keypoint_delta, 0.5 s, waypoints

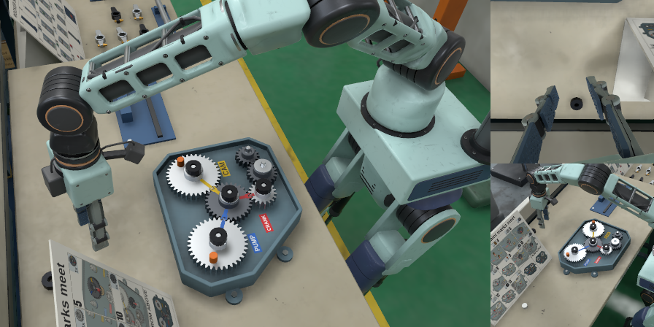R -213 705 453, -5 100 -3, 58 1 -82, 48. Base. Camera 828, 5 75 65, 100 -7 0

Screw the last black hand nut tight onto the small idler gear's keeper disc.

R424548463492499493490498491
